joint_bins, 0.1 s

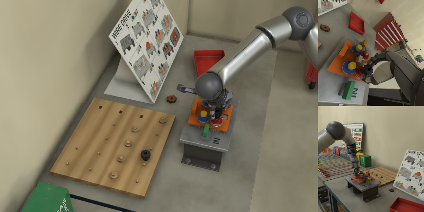R joints 134 29 41 96 -62 -103 164, 450 -200 155, 0 0 -100, -51 -86 0, 35, tips 12 16 105, 20 63 105, 5 63 105, -8 34 50. Torso joints 694. Base. Camera 534 732 1075, 7 -71 -70, -99 -10 1

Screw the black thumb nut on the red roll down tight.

130 129 128 132 124 131 122 113 128 128 128 128 128 128 128 128 128 128 128 129 128 128 128 128
